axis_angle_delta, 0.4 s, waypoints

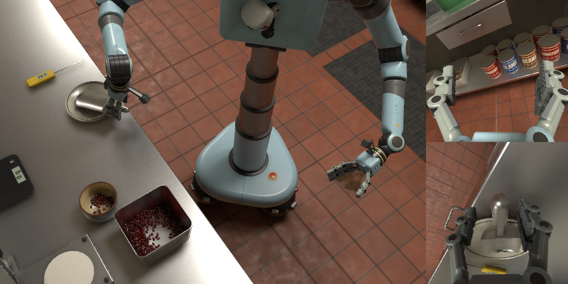R 299 -453 942, -5 -17 -98, 98 -20 -1, 59. L 410 319 863, 74 -64 -19, -65 -63 -42, 104. Camera 1154 15 2168, -54 -9 -84, -19 98 1

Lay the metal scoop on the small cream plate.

right position: -0.1 0.1 0.9; rotation: -0.55 -0.63 -0.55 0.1; gripper: 6.3
left position: 0.0 0.0 0.0
